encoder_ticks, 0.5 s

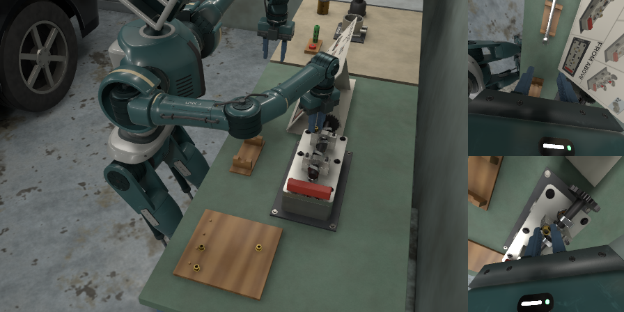R joints 94 3 -87 67 -87 95 -74, 506 35 993, 0 -1 -100, 67 75 -1, 19. L joints 141 65 -116 128 -61 95 -30, 314 254 1082, -1 0 -100, 100 0 -1, 47. Torso joints 374. Base. Camera 616 -1061 1823, -24 71 -66, 95 32 0
3121,2081,1062,2812,1053,3132,1209,19,3648,2791,732,3510,1353,3123,1705,47,374,0,0,2048

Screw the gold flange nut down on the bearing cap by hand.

3117,2080,1069,2810,1047,3138,460,19,3648,2791,732,3510,1353,3123,1705,47,374,0,0,2048
